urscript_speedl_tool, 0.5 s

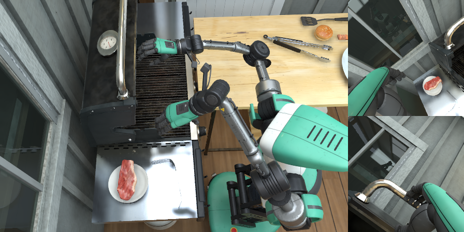R -137 1055 815, -79 59 -16, -57 -81 -12, 54, tips 15 12 124, 21 81 125, 4 81 126, -12 82 121, -27 84 109. L -5 900 446, 0 100 0, 100 0 4, 96, tips 15 12 123, 21 -106 124, 4 -106 125, -13 -107 122, -28 -104 102. Camera 1490, -2 89 46, 100 2 0

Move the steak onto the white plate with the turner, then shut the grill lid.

speedl(in_tool([-0.210, 0.085, -0.036, -0.15, -0.18, 0.15]), a=5) # right
rq_move(111) # right
set_thumb([0.000, 0.000, 0.000]) # right
set_index([0.000, 0.000, 0.000]) # right
set_middle([0.000, 0.000, 0.000]) # right
set_ring([0.000, 0.000, 0.000]) # right
set_little([0.000, 0.000, 0.000]) # right
speedl(in_tool([0.000, 0.000, 0.000, 0.00, 0.00, 0.00]), a=5) # left
rq_move(0) # left
set_thumb([0.000, 0.000, 0.000]) # left
set_index([0.000, 0.000, 0.000]) # left
set_middle([0.000, 0.000, 0.000]) # left
set_ring([0.000, 0.000, 0.000]) # left
set_little([0.000, 0.000, 0.000]) # left
